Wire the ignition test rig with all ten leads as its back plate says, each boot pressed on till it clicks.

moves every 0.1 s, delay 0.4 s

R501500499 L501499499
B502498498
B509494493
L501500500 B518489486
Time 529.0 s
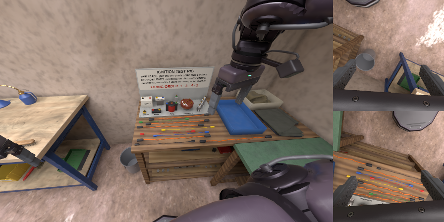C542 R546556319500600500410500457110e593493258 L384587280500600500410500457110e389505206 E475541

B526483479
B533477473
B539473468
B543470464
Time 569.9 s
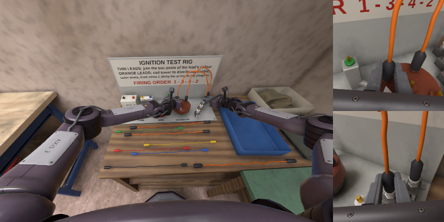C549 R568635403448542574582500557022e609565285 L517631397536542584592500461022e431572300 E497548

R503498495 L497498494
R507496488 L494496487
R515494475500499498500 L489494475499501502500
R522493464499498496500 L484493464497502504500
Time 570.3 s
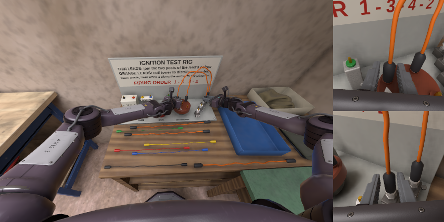C549 R568635403448542574582500557028e609565285 L517630398535542584592500461029e431572300 E497548

R529493455497496494500 L482493458496503505500
R531495451495495492500 L481495455495505507500e470486493
R527497451495494490500 L478497456494506509500
R518498456494493488494 L474500459492507511493
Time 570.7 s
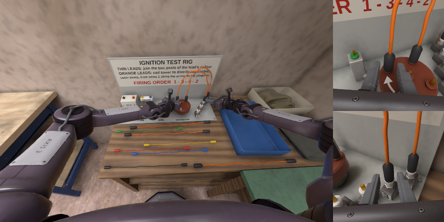C549 R575633393448544573581498558028e617560276 L513628387535545582591502460029e421569298 E497548

R498501467493492485500 L467503468490508514500
R477503477491490482500 L459505477488510516500
R463504484490488480500 L453507484486511518500
R456504487489488479500 L450509487486512519500
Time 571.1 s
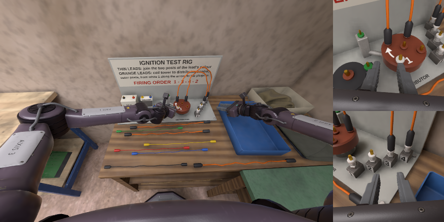C549 R587632374450557565575491565028e625554260 L504627369535556575587510451029e407563295 E497548

R455504487489489478500e482485540 L449508487486512519500e493477495
R456503487490489479500e475482547 L449507486486512520500
R458502487490488479500 L449506486486512520500
R457502487490488479500 L449507486485512520500
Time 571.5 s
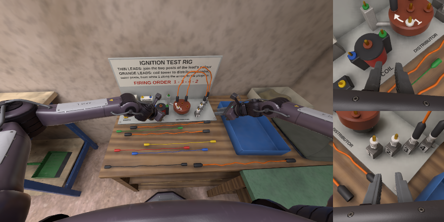C549 R573634365461578548559481579022e624550265 L485630361529577557573520435022e399555290 E497548

R457502487490489479500 L448507486485512519500
R457502488490489479500 L448506486486512519500
R458503488490489479500e432487546 L449506487487512519500
R460505488490489479500 L452507488487511519500
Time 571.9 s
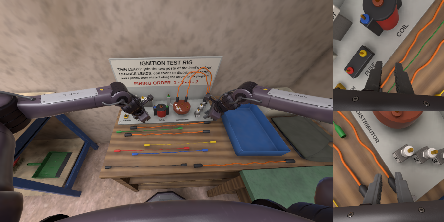C549 R554636360482594530537478590022e611544285 L463634355511593534553523418022e397547289 E497548

R466510489491489480500 L456512488487511519500
R470516490491490481500 L462516490488511518500
R473520491491490482500e420511514 L466519491488510517500
R475519492492491484500e424512505 L469519492489509516500
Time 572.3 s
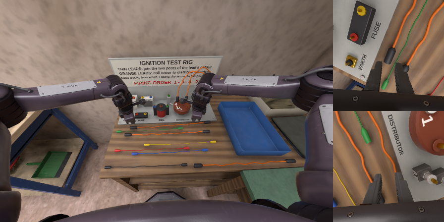C549 R537637355510598514514484598022e584537304 L441637349488598514531517406022e401542290 E497548

R481514494494493488500 L477515493492507512500
R488509495497495492500 L486509495495505507500
R496504497499497496500 L494503497498502504500
hold
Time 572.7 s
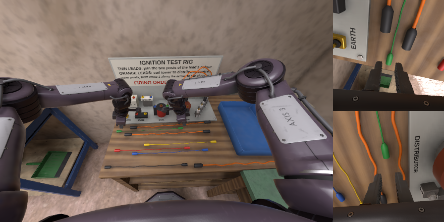C549 R525645351536593505497496600022e551541310 L425645345465594500513504401022e409544296 E497548

hold
hold
hold
hold
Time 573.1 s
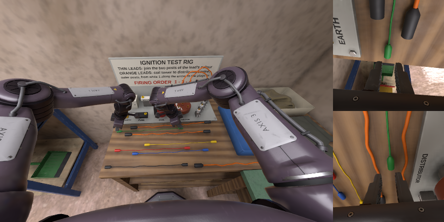C549 R522647351543590504492500600022e542545310 L421648344458591497508500400022e412546297 E497548

L502499498
R502499498 L503498498
hold
R502500499
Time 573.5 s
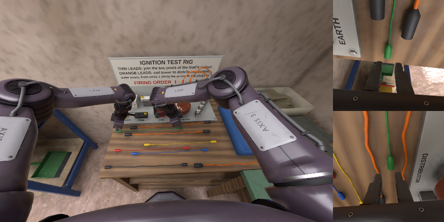C549 R522648351542590504492500600022e541545310 L421648344458591497508500400022e412546297 E497548

hold
hold
R502509501500501501500 L499509500500501500500
R503518502499501501500 L498519501
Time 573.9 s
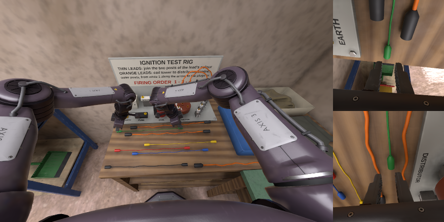C549 R522648351542590504492499600022e542545310 L422647344458591497508501400022e412546297 E497548

R502521502499501500500 L498522501500501500500
R501519502 L499518501500501500500
R501514500 L500513499
R502509498 L500509498
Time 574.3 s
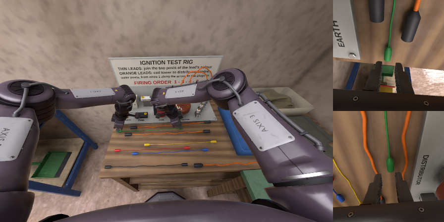C549 R522652352542591503493500600022e541548310 L421652345458591497507500400022e413549298 E497548

R502504498 L501504499
L501501499
hold
R501501499500500500478 L501501499500500500478
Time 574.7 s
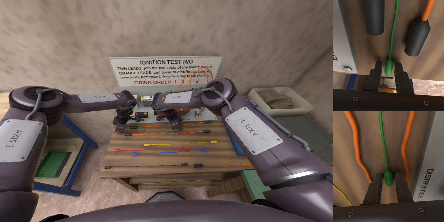C549 R523659352542591502494501600022e539553309 L421659345458591497507500400022e415553298 E497548

hold
hold
hold
hold
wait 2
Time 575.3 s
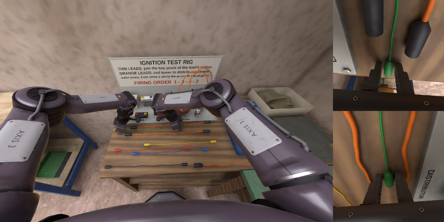C549 R522659353542591503494500600022e538554310 L420659346458591497507500400021e415553299 E497548

hold
R501499499499500505500 L501498499501500496500
R500495499499500510500 L503495499501500490500
R497491498499500517500 L505490499501500483500
R495487497499500522500 L507486499501500478500
R492485498499501526500 L510486499501500475500
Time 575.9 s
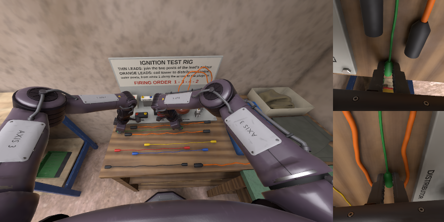C549 R522659353542591503494500600013e540553310 L421659345458591497507500400013e413552298 E497548

R489486498498501527500 L513487499502500474500
R489487499498500526500 L514487500502499474500
R489487499500502525500 L515487501502498475500
R492484501502506523500 L520483502505495478500e480503480
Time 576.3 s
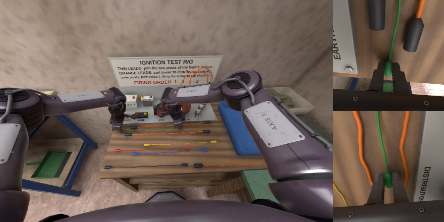C549 R520655352515599501493500600013e563546311 L423655345485599499507500400013e398549289 E497548

R496479502504511520500 L526478504507491481500
R500474503507515517500 L532473506508486483500
R503473504508518515500 L535472506508483485500
R503472504508520515500 L536471507509482486500
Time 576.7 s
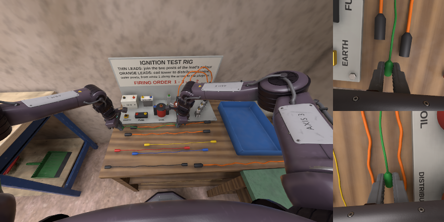C549 R515649352476597500497499600013e584547305 L429649346523597503509501400013e387550278 E497548

R503472505508520515500 L535471508509482486500
R504471505508520515500 L534471508509482486500
R504472505508520514500 L534472509509482487500
R506476503508519513500 L535475515509483487500
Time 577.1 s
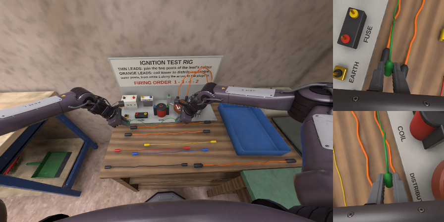C549 R515638354455587518522491597013e602550295 L443638349543587523532509406013e379553269 E497548

R507481501507517512500 L536480524508485488500
R510488499506515511500 L538487536507487490500e519508529
R512492497506513510500 L539492545507488491500e529510538
R513495495506513510500 L540494549507488491500
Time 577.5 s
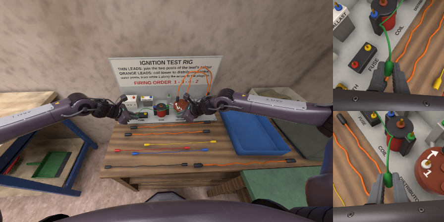C549 R516626357447572544553488584013e614553283 L458625354550573547559511420013e377556266 E497548

R513495494505513509500 L539494549506488491500
R512495494505513509500 L538494548506488492500
R512495495505512509500 L538495548506489492500
R509497499505510507500 L534497545505490493500
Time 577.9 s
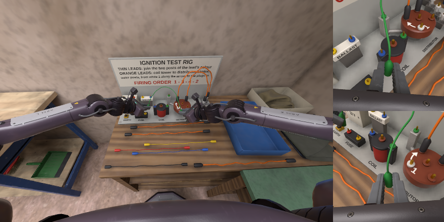C549 R521620356448558562572491569013e620556274 L475620372549559564575508435013e388561280 E497548

R503499505504508506500 L530499542505492495500
R495501514502505504500e491504517 L523501536503495497500
R490503520e486504524 L515504528
R489502517501501500500e488503520 L508504519501500500500
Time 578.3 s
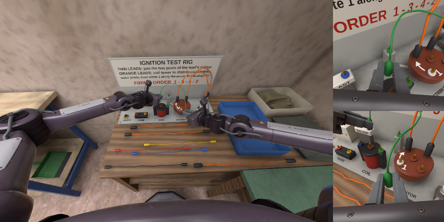C549 R526619354454547576585498553013e622559268 L492618394544547576586502449013e407568293 E497548

R492502509 L504502510
L501500502
R499499499
hold
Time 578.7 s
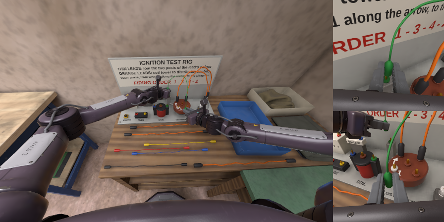C549 R524620361457543580588501547013e618560275 L502619408541542581589500455013e422571298 E497548

L499499499
hold
hold
R498499499
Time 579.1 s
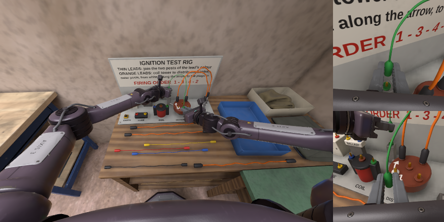C549 R523620363457542580588501547013e617561276 L503620410541542581589500455013e424571299 E497548

L498498499
hold
hold
hold
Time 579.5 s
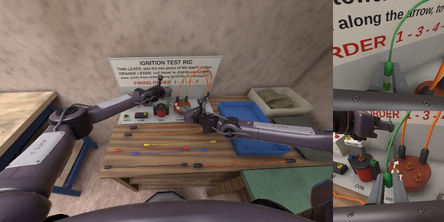C549 R523621363457542580588501547013e617561276 L503620410541542581589500455013e424571299 E497548

L499509497
L499519496
L499519496
L499512498500499499500
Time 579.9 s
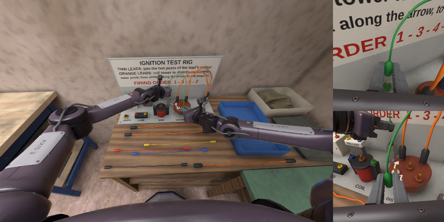C549 R523621363457542580588501547013e617561276 L502620411541542581589500455013e424571299 E497548

L499511499499499500500
L499512500
L499518501498500501500
L500526502
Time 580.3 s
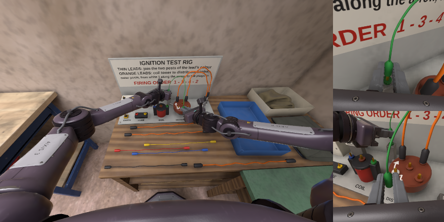C549 R523621363457542580588501547013e617561276 L502627410541542581589500455013e425574298 E497548

L499523502497500502500
L499518502497500502500
L498507500498500501500
L498498499499500501500
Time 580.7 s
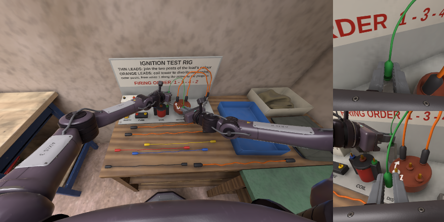C549 R523620364457542580588500547013e617561278 L503630412541542581589500455013e429577300 E497548

L498496499
L499495499
hold
hold
